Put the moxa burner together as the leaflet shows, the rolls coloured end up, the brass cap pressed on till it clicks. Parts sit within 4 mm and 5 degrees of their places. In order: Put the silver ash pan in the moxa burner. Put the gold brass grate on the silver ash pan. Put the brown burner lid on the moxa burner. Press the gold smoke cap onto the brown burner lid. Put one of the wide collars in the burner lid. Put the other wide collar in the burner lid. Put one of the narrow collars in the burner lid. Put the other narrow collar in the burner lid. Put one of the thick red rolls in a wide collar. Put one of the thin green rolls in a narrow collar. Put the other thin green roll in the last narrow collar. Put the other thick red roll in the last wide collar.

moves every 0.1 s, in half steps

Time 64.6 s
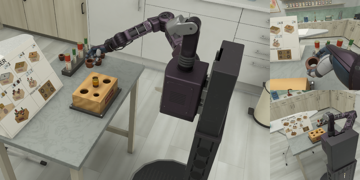C539 R452712570456572446422500563027t513513604i512567605m505538553r492535548l482534544e550667601

R560454431500466500500e544480506
R568480424500464500500t500513498r499501499l500501499e540498507
R569502421500462500500
R568518419499462498500
R561526424499464498500e521522509
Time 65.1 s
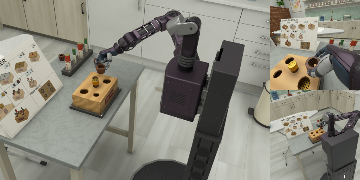C539 R469710551475572435407500536027t512513604i512568605m505538553r491535547l482535543e559665602

R551526440500472500500
R536522457500480500500
R520512474500488500500
hold
hold
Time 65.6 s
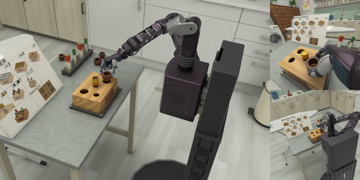C539 R475714544483572433403500525027t512513604i512568605m505538553r491535547l482535543e560669603

hold
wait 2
R499502498499500498500
R499506498
R499512498
R501518497
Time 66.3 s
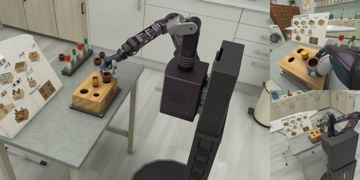C539 R475715544483572432403501525027t512513604i512568605m505538553r491535547l482535543e560669603

R500522496
R500522496
R499520498
R499518498
R501512497
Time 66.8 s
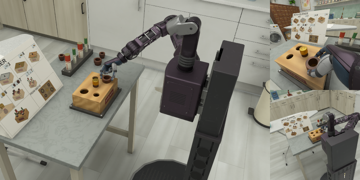C539 R475720544483572432403501525027t512513604i512568605m505538553r491535547l482535543e559672604

R501504497
hold
hold
R499498498t501510499i501490499r500501500
R500494500t500503500i500497500r500501500
R500488506t500499500i500501500r500499500
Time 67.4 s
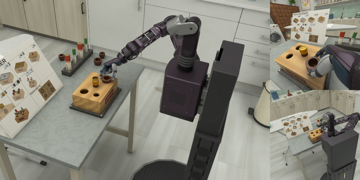C539 R475720544483572432403501525028t512512605i512568605m505538553r491536547l482535543e559672604

R503482518500502500500t500497500i500503500r500499500
R500472541502512499500t500495500i500505500e534498503
R496466562504520498500t500483500i500516500m500499504r500499503l500499503
R490466580506530498500t500486500i500512500m500498506
R485470587506534498500m500499507r500499506l501498505
